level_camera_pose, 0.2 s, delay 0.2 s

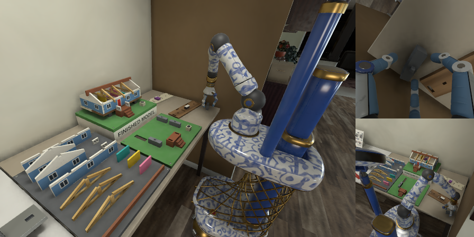R 272 538 1152, 1 100 0, -97 1 23, 73, tips 0 -46 147, 38 22 147, -37 21 147. Base. Camera 558, 3 51 86, 100 -7 0
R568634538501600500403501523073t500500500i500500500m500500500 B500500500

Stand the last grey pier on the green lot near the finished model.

R568635538501600500403500523047t500514500i489494500m510494500
